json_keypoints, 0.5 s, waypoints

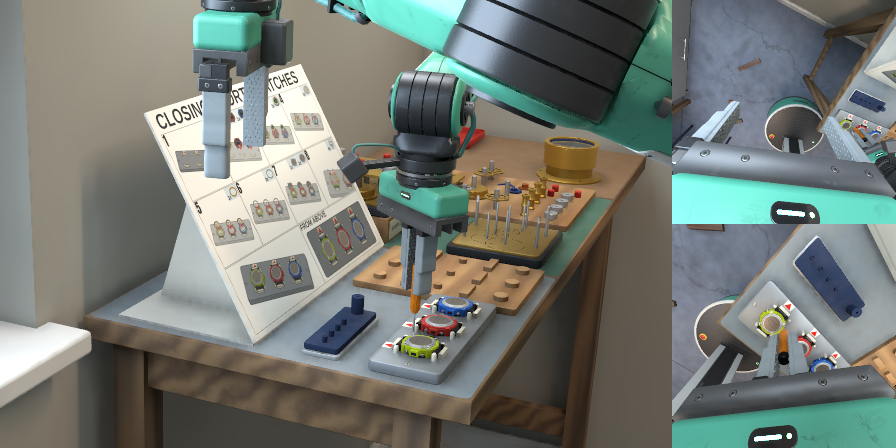R 491 -69 95, 0 0 -100, 69 -72 0, 11. L 629 217 309, 0 0 -100, 0 -100 0, 110. Base. Camera 373 1141 545, 17 -94 -30, -98 -19 4
{"right": {"points": [490.4, -69.1, 214.6, 480.1, -57.9, 94.6, 501.8, -80.5, 94.7]}, "left": {"points": [629.1, 217.4, 428.6, 629.0, 152.4, 308.6, 628.9, 282.4, 308.6]}, "base": [0.0, 0.0, 0.000]}

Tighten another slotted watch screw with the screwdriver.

{"right": {"points": [491.0, -69.4, 214.6, 483.4, -62.6, 94.6, 498.7, -75.5, 94.6]}, "left": {"points": [629.5, 217.2, 428.5, 629.2, 152.3, 308.5, 629.2, 282.3, 308.6]}}
